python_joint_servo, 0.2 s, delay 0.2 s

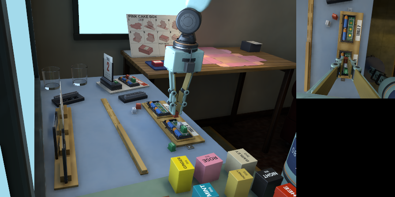R joints 16 31 130 0 18 57, 587 -157 957, 2 -1 -100, -96 -29 -2, 15. Torso joints 163. Base. Camera 771 753 1402, -7 -91 -41, -100 5 7
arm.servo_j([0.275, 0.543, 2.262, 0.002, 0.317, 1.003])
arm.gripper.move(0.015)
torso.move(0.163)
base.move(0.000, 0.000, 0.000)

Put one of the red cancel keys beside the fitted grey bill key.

arm.servo_j([0.279, 0.552, 2.267, -0.004, 0.325, 0.977])
arm.gripper.move(0.013)
